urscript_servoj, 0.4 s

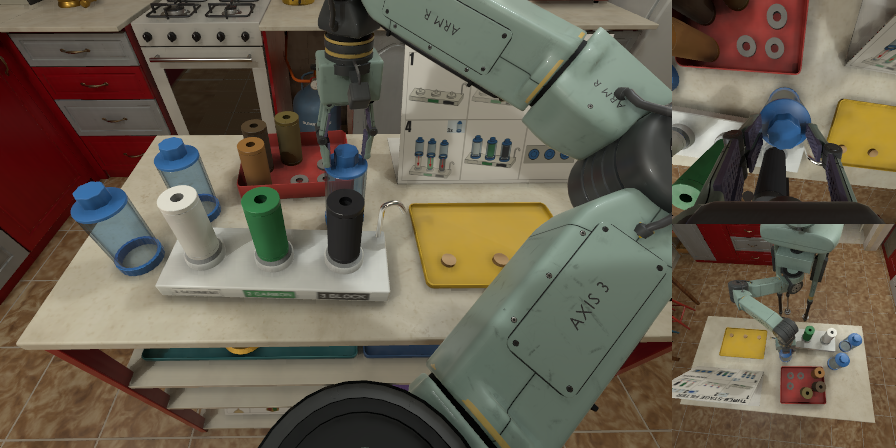R joints 43 111 -69 100 -64 105 -136, 665 97 171, 0 0 -100, 36 -93 0, 56. Torso joints 605. Base. Head 13 48. Camera 233 17 473, 65 15 -74, 22 -98 0
servoj([0.7487, 1.9444, -1.2010, 1.7521, -1.1228, 1.8369, -2.3796])
rq_move(136)
set_torso([0.605])
set_base([0.000, 0.000, 0.0000])
set_head([0.2211, 0.8379])

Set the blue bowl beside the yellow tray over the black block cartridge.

servoj([0.7501, 1.9409, -1.2038, 1.7550, -1.1258, 1.8338, -2.3795])
rq_move(191)
set_head([0.2183, 0.8363])
